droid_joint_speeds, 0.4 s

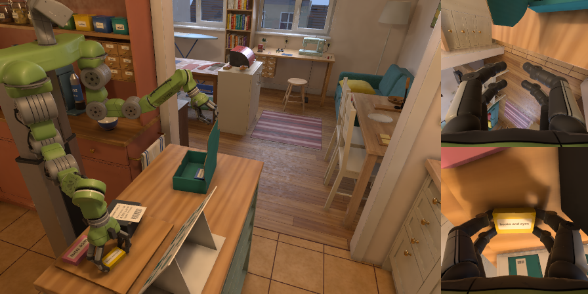R joints 38 -11 75 47 50 -131 -59, 460 -474 29, 13 -5 -99, 35 94 0, 64, tips 18 -40 146, 18 40 146, -18 40 146, -18 -40 146. L joints 11 -6 86 49 45 -115 30, 633 281 198, 57 0 -82, -82 -1 -57, 26, tips 19 21 147, 18 -21 147, -18 -21 147, -18 21 147. Torso joints 719. Base. Camera 883 -1008 808, -13 85 -51, 98 17 3

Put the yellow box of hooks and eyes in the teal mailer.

[0.00, 0.00, 0.07, -0.03, 0.05, -0.07, 0.05, 0.61, 0.000, 0.000, 0.000, 0.000, 0.000, 0.000, 0.000, 0.002, 0.002, 0.000, 0.000, 0.000, 0.00, 0.00, 0.00, 0.00, 0.00, 0.00, 0.00, 0.79, 0.000, 0.000, 0.000, 0.000, 0.000, 0.000, 0.000, 0.000, 0.000, 0.000, 0.000, 0.000, 0.000, 0.000, 0.000, 0.000]
